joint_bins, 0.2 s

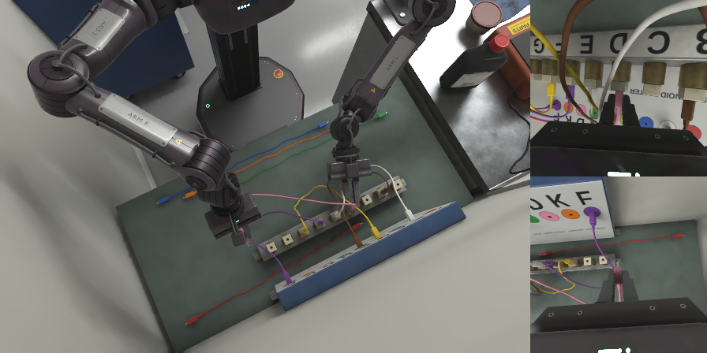R joints 119 49 -122 95 -61 0 -44, 609 -275 230, 43 0 -90, 0 -100 0, 12. L joints 74 29 -120 88 28 -41 87, 653 28 105, 91 -31 -28, 32 95 0, 12. Torso joints 736. Base. Camera 685 -252 1143, -19 9 -98, 44 90 0

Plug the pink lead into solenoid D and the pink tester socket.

128 129 128 129 128 128 128 0 133 129 126 132 126 126 131 0 128 128 128 128
